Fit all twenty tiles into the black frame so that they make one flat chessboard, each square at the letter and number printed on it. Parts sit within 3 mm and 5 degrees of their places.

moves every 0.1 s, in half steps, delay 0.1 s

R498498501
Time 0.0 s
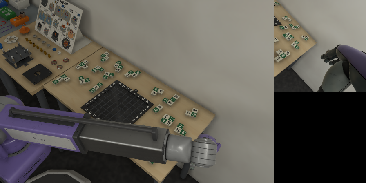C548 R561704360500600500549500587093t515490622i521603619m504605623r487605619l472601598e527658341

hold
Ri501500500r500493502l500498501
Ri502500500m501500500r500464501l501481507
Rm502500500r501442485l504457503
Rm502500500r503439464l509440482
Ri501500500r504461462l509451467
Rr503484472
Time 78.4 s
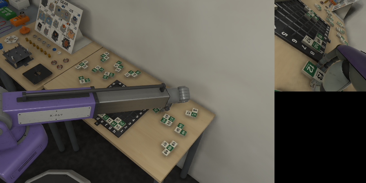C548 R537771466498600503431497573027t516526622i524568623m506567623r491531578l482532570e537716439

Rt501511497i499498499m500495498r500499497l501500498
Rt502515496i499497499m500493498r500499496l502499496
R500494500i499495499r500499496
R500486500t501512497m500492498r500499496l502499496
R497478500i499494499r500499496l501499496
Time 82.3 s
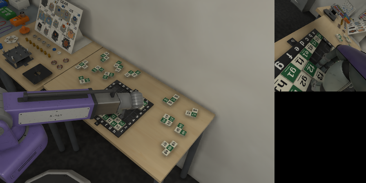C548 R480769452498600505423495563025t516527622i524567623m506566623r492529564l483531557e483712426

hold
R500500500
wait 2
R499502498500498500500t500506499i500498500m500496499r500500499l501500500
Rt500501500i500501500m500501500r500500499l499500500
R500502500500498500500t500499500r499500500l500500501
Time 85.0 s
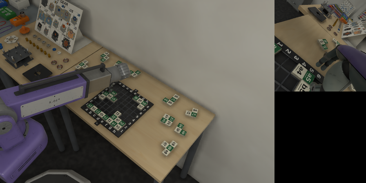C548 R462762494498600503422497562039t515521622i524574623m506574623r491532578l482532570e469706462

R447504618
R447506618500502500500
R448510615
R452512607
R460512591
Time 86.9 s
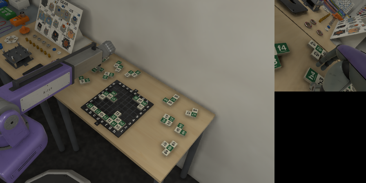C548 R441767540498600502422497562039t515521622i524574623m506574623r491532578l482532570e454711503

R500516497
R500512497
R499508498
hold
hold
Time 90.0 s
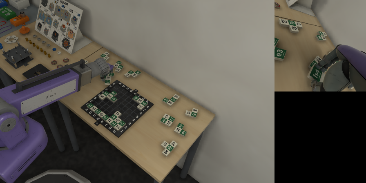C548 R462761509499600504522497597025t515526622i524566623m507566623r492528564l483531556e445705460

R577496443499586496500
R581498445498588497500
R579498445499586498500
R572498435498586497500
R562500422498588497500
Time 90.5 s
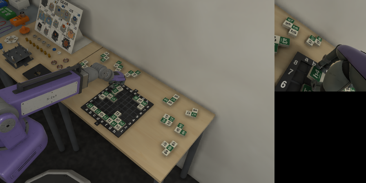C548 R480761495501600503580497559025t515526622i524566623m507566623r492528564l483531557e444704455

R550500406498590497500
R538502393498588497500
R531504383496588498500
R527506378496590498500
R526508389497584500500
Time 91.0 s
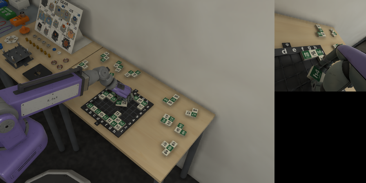C548 R491762468503600501599497484025t515526622i524566623m507566623r492528564l483531557e445705451

R527510406497574500500
R524510431496558501500
R515508457496538501500
R509506476496520501500
R505502489497508500500
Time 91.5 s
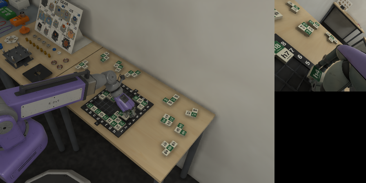C548 R497764449503600498577497436025t515526622i524566623m507566624r492528564l483531556e454707448

hold
hold
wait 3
R498500501
hold
hold
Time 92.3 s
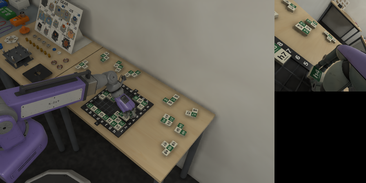C548 R497764448503600498576496435025t515526622i524566623m507566624r492528564l483531556e454708449

hold
R499508498497500500500
R498516497494500499500
R499520496496500501500
R500518497
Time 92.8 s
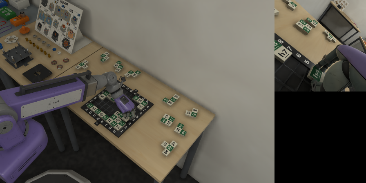C548 R497767448503600495576494435025t515526622i524566623m507566624r492528564l483531557e454710450

R502514499
R500510500
hold
hold
hold
R500502500t501507499i500497500m499496499r500500499
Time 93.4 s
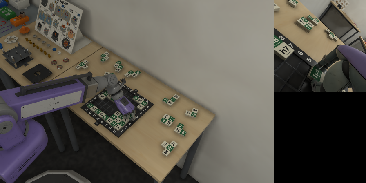C548 R497770448503600495576494435025t515526622i524566623m507566623r492528564l483531556e455712450

Rt500499500i500499500m500499500r500500499l500500499
Ri500501500m500501500r499500500l499500500
R500504497r499500500l500500501
Rt500500499i500502500m500502500r500500501l500500501
Ri500502500m500503501r501500500
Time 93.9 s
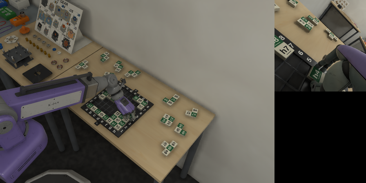C548 R497770448503600495576494435028t515524622i524567624m507566623r491528565l482531557e455713450

R500498500t500496500i500505500m500508501l501500501
R500494500t500492500i500509499m500514500r500500504l500500506
R499488498t500490500i500511499m500516499r499502509l500500509
R499482498t500489500i500511499m500511499l500500505
R499480498t500490500i500511500m500508500r500501505l500501507
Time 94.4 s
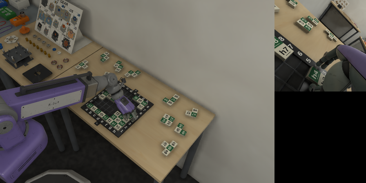C548 R497768448503600495576494435049t515515622i524578623m507581623r492529571l482531563e454712450

R502480499t500490500i500509500m500507500r500501503l500501506
R514482499t500494500i500507500r500501503l500501503
R531486502500496500500t500498500i500503500r500501503l500501502
R560488508500492500500l500501502
R590488511502490499500l500501503
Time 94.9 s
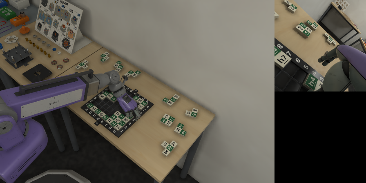C548 R503764449503600495578495437069t515505622i524589623m507589623r492531577l482532569e460708450

R613488512503488500500
R627490514503484500500
R634494514502484499500
R635496515502484499500
R635500515502484499500
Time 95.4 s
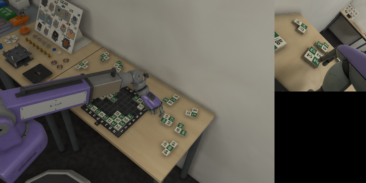C548 R533762452502600496585497447069t515506622i524589623m507589623r492531578l482532570e483706452

R632502515503484498500
R634506514503484498500
R631508513503484500500
R618512513502486499500
R600512511503488498500
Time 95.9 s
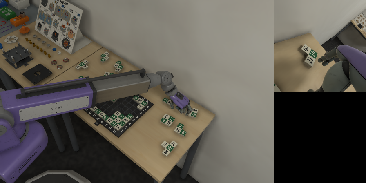C548 R568764456501600498591499459069t515506622i524589623m507589623r492531578l482532570e516708453

R569512506503492498500
R541508505502494499500
R517504503
hold
R499498498
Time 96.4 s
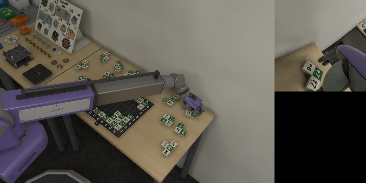C548 R581766458501600499594499465069t515506622i524589623m507589623r492531578l482532570e531711454

hold
R499500498
R499506498
R499514498
R499518498
R499518498
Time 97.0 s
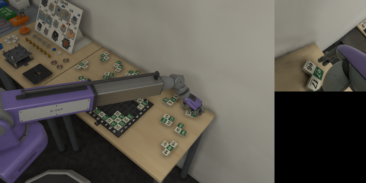C548 R581768458501600499594498465069t515506622i524589623m507589623r492531578l482532570e531713454

R499514498499502498500
R497508500
R497502500
hold
hold
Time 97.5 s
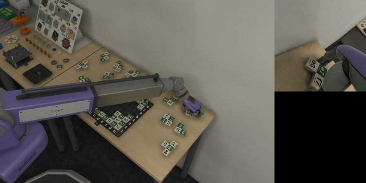C548 R581772458502600499593498464069t515506622i524589623m507589623r492531578l482532570e531716454

hold
hold
R497496500
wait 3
Rt500503500i500498500m500496500
Rt500505500i500496500m500495500
Ri500495500m500495500
Rt500503500i500495500m500495500
Rt500502500i500495500m500495500
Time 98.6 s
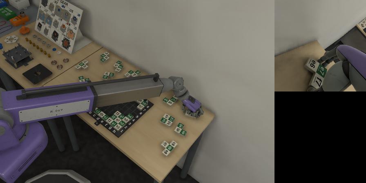C548 R581771458502600499593498464060t515510622i524585623m507584623r492531578l482532570e531716454

Rt500502500i500495500m500495500
Rt500498500i500495500m500501500
Rt500503500i500499500m500499500
Rt500509499i499497500m500497499r500499497l501499498
Rt501515498i499495500m499493499r500499496l501499496
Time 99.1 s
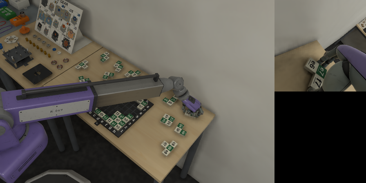C548 R581771458502600499593498464057t515509622i524581623m507582623r492531578l482532570e531716454

R499494498t501512499r500499496l502499496
R499486498t500512499i500492500m500492499r500499496l502499496
R499478498i500491500r500499496l502500496
R499472498t500513498i500492500r500499496l501499496
R494472502502494499500r500499496l501499496
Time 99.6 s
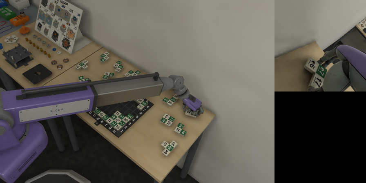C548 R581768457502600499593498464055t515511622i524581623m507581623r492530573l484531564e531714454

R485476503502486499500r500499496l500499496
R469480505500472500500r500499496
R450482509500454500500r500499496
R431486514500436500500r500500496l500501498
R416488517500424500500
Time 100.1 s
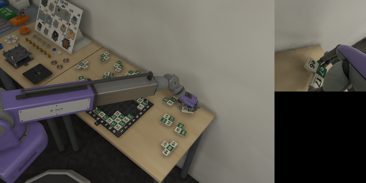C548 R573763460502600499599497490055t515512622i524581623m507581623r492528567l483530559e524709450

R411488518501418502500
R410490519501414502500r500500497
R410492519503414500500
R410494519503414500500
R411496518501416502500
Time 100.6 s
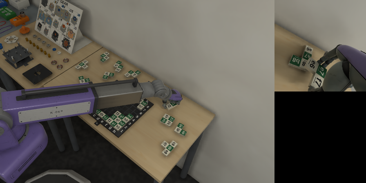C548 R550761465503600501579498561055t515512622i524581623m507581623r492528565l483531557e507706436

R409498522501414502500
R409498522502412503500
R411500521502414503500
R409502522502414503500
R409504522500414503500
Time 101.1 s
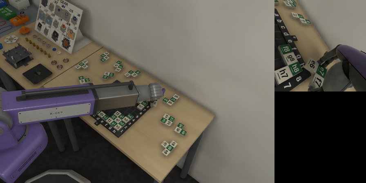C548 R527761470502600502514498599055t515512622i524581623m507581623r492528564l483531557e503706432

R411504521500414503500
R410506519500414503500
R415508520500420503500
R424508518498428504500
R442508513498444504500
